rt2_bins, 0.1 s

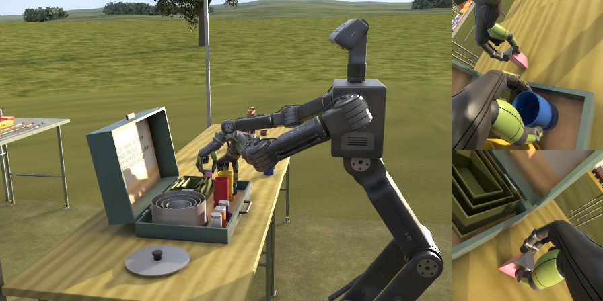R 646 -281 67, 0 0 -100, 91 42 0, 26, tips 15 25 125, 24 66 126, 7 66 126, -10 40 66, -21 39 60. L 513 -154 72, 0 -1 -100, -71 70 0, 58, tips 14 -12 124, 24 -85 126, 6 -85 125, -10 -43 56, -22 -42 51. Base. Camera 114 1672 668, 21 -95 -24, -98 -22 -2

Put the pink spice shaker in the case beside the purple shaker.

0 128 128 128 128 128 128 229 129 133 127 127 126 127 127 126 126 128 129 127 128 128 126 128 128 128 128 128 128 65 128 133 128 128 125 128 128 126 128 128 128 130 128 129 129 128 128 128
